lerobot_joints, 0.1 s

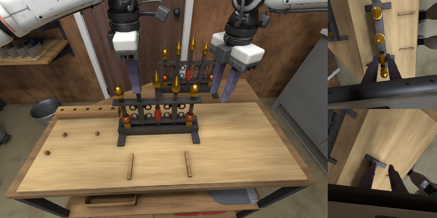R joints 123 32 -122 87 -62 80 113, 510 -200 220, 0 -1 -100, -93 -36 0, 39. L joints 101 14 -85 69 -82 100 -32, 528 59 247, 0 -1 -100, -100 -2 0, 25. Torso joints 361. Base. Head -3 46. Camera 150 -4 531, 69 -4 -72, -5 -100 0
{"right_j1.pos": 122.7, "right_j2.pos": 32.0, "right_j3.pos": -122.2, "right_j4.pos": 86.8, "right_j5.pos": -62.2, "right_j6.pos": 80.0, "right_j7.pos": 113.1, "right_grip.pos": 30, "left_j1.pos": 101.2, "left_j2.pos": 14.0, "left_j3.pos": -85.2, "left_j4.pos": 69.3, "left_j5.pos": -81.9, "left_j6.pos": 100.2, "left_j7.pos": -32.2, "left_grip.pos": 20, "t1.pos": 361.0, "forward.pos": 0.0, "left.pos": 0.0, "turn_left.pos": 0.0, "pan.pos": -3.0, "tilt.pos": 45.9}

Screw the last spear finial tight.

{"right_j1.pos": 122.7, "right_j2.pos": 32.0, "right_j3.pos": -122.2, "right_j4.pos": 86.8, "right_j5.pos": -62.2, "right_j6.pos": 80.0, "right_j7.pos": 113.1, "right_grip.pos": 30, "left_j1.pos": 100.4, "left_j2.pos": 14.0, "left_j3.pos": -84.0, "left_j4.pos": 69.6, "left_j5.pos": -83.0, "left_j6.pos": 100.7, "left_j7.pos": -61.0, "left_grip.pos": 12, "t1.pos": 360.9, "forward.pos": -0.2, "left.pos": 0.0, "turn_left.pos": 0.0, "pan.pos": -2.9, "tilt.pos": 45.9}
